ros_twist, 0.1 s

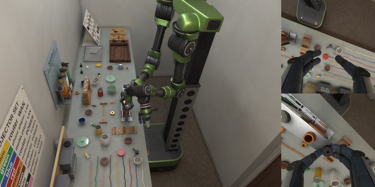R 371 167 152, -3 3 -100, -71 71 5, 23, tips 0 -23 144, 12 17 146, -12 17 146. L 284 425 275, 0 0 -100, -25 97 0, 36, tips 0 27 145, 12 -26 147, -12 -26 147. Base. Camera 466 1187 1288, -13 -71 -69, -99 12 7

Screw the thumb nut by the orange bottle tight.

right_twist: {linear: {x: 0.000, y: 0.000, z: 0.000}, angular: {x: -0.02, y: 0.02, z: 2.22}}
right_gripper: {position: 0.025}
right_thumb: {thumb_x: 0.000, thumb_y: 0.000, thumb_z: 0.000}
right_index: {index_x: 0.000, index_y: 0.000, index_z: 0.000}
right_middle: {middle_x: 0.000, middle_y: 0.000, middle_z: 0.000}
left_twist: {linear: {x: -0.001, y: -0.005, z: 0.002}, angular: {x: 0.00, y: 0.00, z: 0.00}}
left_gripper: {position: 0.036}
left_thumb: {thumb_x: 0.000, thumb_y: 0.000, thumb_z: 0.000}
left_index: {index_x: 0.000, index_y: 0.000, index_z: 0.000}
left_middle: {middle_x: 0.000, middle_y: 0.000, middle_z: 0.000}
cmd_vel: {linear: {x: 0.000, y: 0.000}, angular: {z: 0.00}}
